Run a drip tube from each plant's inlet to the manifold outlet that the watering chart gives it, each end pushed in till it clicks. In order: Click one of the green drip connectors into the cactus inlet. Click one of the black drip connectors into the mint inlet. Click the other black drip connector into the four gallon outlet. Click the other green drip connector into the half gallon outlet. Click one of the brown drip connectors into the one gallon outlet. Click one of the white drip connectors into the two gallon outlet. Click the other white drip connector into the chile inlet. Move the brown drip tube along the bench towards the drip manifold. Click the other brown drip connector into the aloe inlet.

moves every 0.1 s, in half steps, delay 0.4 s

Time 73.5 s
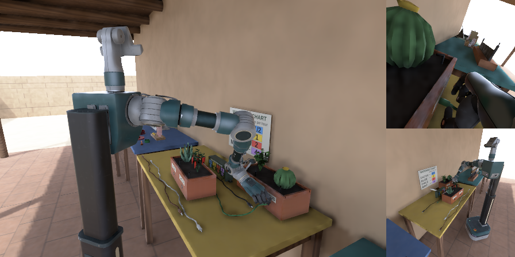C513 R581643469542590493537476410016t517525606i517569608m506543574r490540566l479540559e543543444

R467478522511536502500
R469476526513536500500
R473474530513534498500
R476474535513534498500
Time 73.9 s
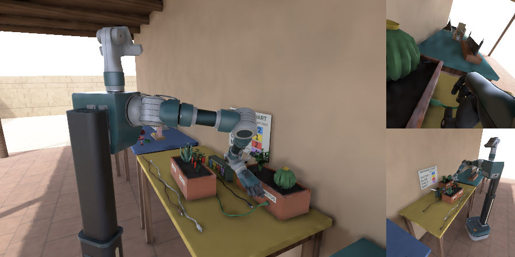C513 R574636471538592490519481404017t517525606i517569608m506543574r490540566l478539560e544540443

R481474534512536496500
R486478531511536494500
R489484526510536493500
R494488519508536494500
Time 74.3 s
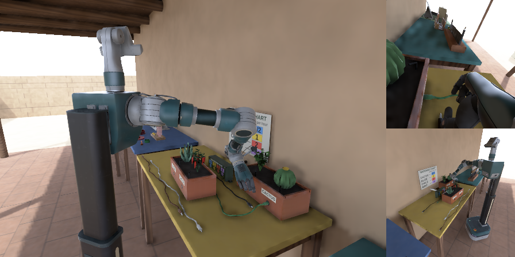C513 R568631477535593489494490401017t517525606i517569608m506543574r490540566l478539560e544540445

R495492514508536494500
R498496511508534494500
R500498510505534494500
R500498510504534495500
